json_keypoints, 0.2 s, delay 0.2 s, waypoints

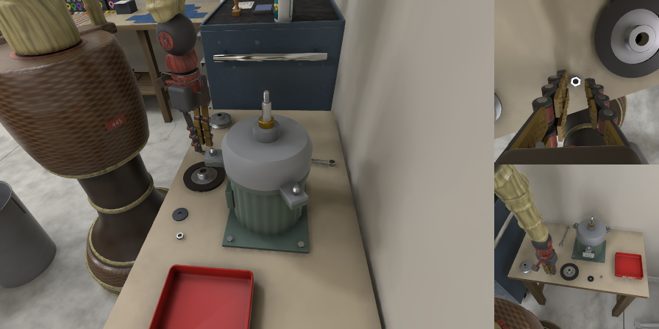R 427 93 761, 1 0 -100, 12 -99 0, 22. Camera 881 -316 1191, -45 60 -66, 83 55 -6
{"arm": {"points": [426.8, 92.7, 881.0, 424.9, 113.9, 761.1, 429.9, 72.5, 760.9]}}

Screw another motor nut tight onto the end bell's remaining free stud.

{"arm": {"points": [426.4, 94.2, 873.8, 426.8, 115.3, 753.8, 427.0, 73.5, 753.7]}}
